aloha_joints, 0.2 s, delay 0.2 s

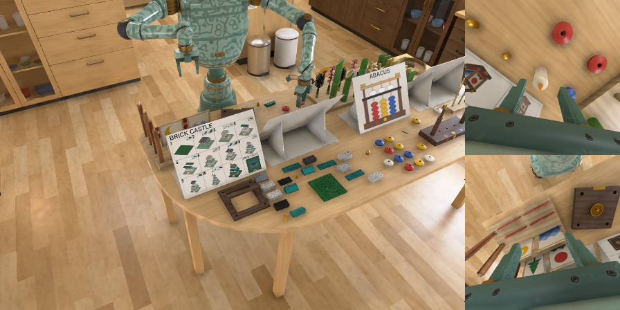R joints 87 50 -83 118 124 -114 104, 404 -210 333, 1 0 -100, -1 100 0, 75. L joints 66 49 -90 71 101 -77 88, 488 375 104, -1 -1 -100, -67 74 0, 55. Torso joints 427. Base. Camera 1932 -337 1209, -71 16 -69, 23 97 -2
[1.146, 0.849, -1.567, 1.231, 1.763, -1.339, 1.533, 0.50, 1.517, 0.878, -1.454, 2.052, 2.167, -1.987, 1.816, 0.68, 0.427, 0.000, 0.000, 0.000]

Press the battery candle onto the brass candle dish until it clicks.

[1.075, 0.759, -1.553, 1.068, 1.732, -1.254, 1.434, 0.50, 1.516, 0.878, -1.454, 2.051, 2.167, -1.987, 1.815, 0.68, 0.427, 0.000, 0.000, 0.000]
